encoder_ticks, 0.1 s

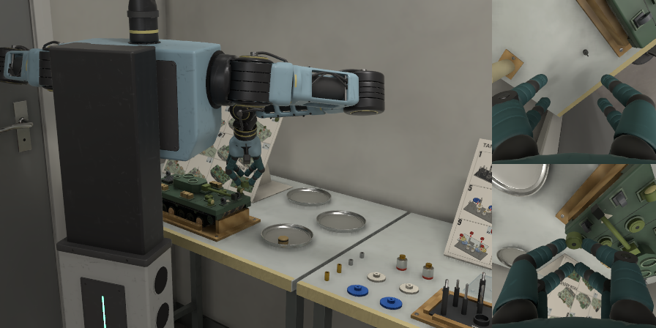R joints 78 51 -102 137 -127 74 157, 360 -107 913, 28 13 -95, -42 91 0, 17, tips 19 -16 131, 19 17 131, -19 8 128, -19 -8 128. L joints 81 70 -96 113 -100 78 -111, 423 300 910, 0 1 -100, -91 -42 0, 69, tips 19 43 131, 19 -43 131, -19 -43 131, -19 43 131. Torso joints 737. Base. Camera -1106 -678 1449, 89 34 -30, 36 -93 0
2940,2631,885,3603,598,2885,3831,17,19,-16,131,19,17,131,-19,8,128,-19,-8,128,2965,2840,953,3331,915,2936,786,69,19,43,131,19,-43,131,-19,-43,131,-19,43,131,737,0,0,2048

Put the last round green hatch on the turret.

2959,2453,912,3534,647,2917,3836,2,19,-12,129,19,9,128,-19,8,128,-19,-7,128,2965,2841,953,3332,916,2936,785,70,19,44,131,19,-44,131,-19,-43,131,-19,44,131,737,0,0,2048
